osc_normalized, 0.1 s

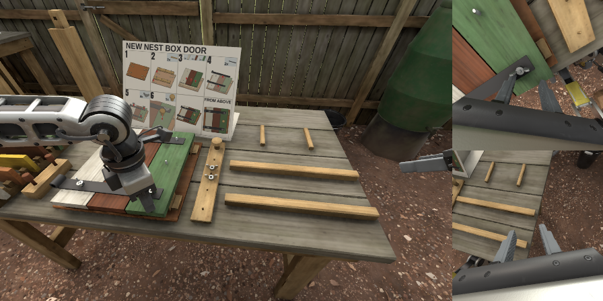R 459 -295 161, 53 31 -79, 50 -86 -1, 44. L 331 248 63, 1 2 -100, -66 -75 -2, 44. Base. Head 12 42. Camera 121 17 435, 73 16 -67, 21 -98 0

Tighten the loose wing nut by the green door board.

[0.000, 0.000, 0.000, 0.000, 0.000, 0.000, 0.19, 0.051, -0.021, 0.000, 0.000, 0.000, 0.000, 0.19, 0.000, 0.000, 0.000, 0.000, 0.000]
